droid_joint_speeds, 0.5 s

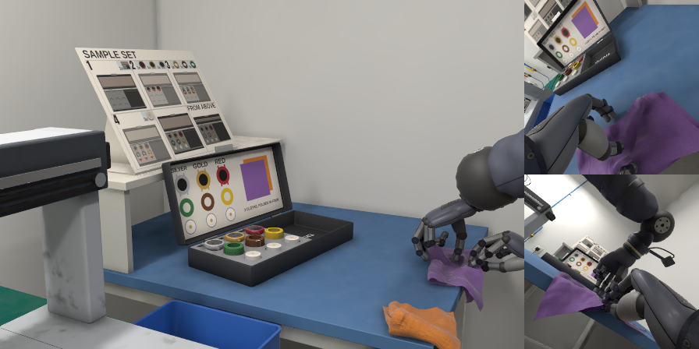R joints -20 -2 0 97 -41 29 38, 478 -133 18, 84 26 -47, 45 13 88, 0, tips 12 40 125, 24 48 125, 4 51 127, -10 43 56, -22 42 51. L joints 59 -9 -88 65 23 -90 100, 546 -109 23, 0 0 -100, -92 -39 0, 43, tips 15 -18 125, 23 -76 126, 6 -75 126, -10 -40 66, -22 -39 60. Torso joints 766. Base. Camera 27 961 432, 69 -70 -20, -71 -70 0

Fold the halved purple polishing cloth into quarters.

[0.00, 0.00, 0.00, 0.00, 0.00, 0.00, 0.00, 1.00, 0.000, 0.000, 0.000, 0.000, 0.000, 0.000, 0.000, 0.000, 0.000, 0.000, 0.000, 0.000, 0.000, 0.000, 0.000, -0.02, -0.01, -0.01, -0.04, -0.02, 0.03, 0.00, 0.55, 0.000, 0.000, 0.000, 0.000, 0.000, 0.000, 0.000, 0.000, 0.000, 0.000, 0.000, 0.000, 0.000, 0.000, 0.000, 0.000, 0.000, 0.000, 0.000]
